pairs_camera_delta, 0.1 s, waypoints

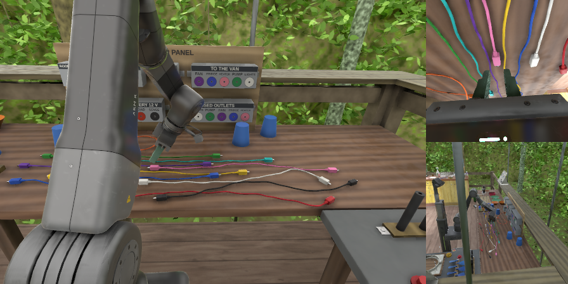R -195 48 749, -55 74 39, -2 46 -89, 24. Base. Camera 443, 2 -89 -46

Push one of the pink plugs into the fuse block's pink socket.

position x=-2 y=+14 z=+8 rotation rx=+0.0 ry=+0.4 rz=+0.1 grip=-4 | base forward=+0 left=-1 turn_left=+0.0
